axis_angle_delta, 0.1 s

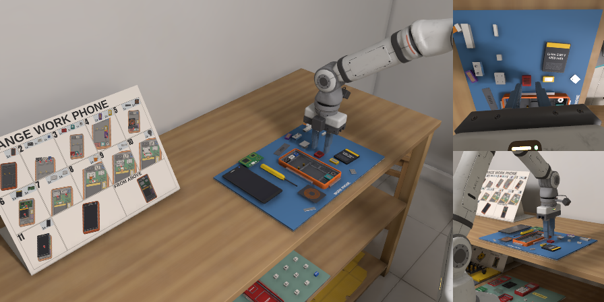R 563 -116 45, 0 1 -100, -97 22 0, 29. Camera 306 948 775, 39 -72 -58, -88 -47 0

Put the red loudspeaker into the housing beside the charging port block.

position: 0.2 -0.4 -0.8; rotation: -0.19 -0.10 -0.98 4.6
